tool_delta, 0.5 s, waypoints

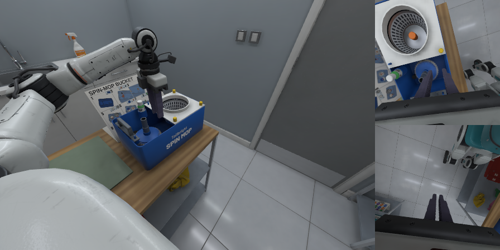R 395 258 -2, -1 100 1, -86 -2 51, 9. L -124 325 467, 1 100 1, 65 1 -76, 32. Base. Head 34 40. Camera 568, 0 65 76, 100 0 0

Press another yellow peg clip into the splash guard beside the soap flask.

R500500500500500500501 L341447492499499484500 B500500500
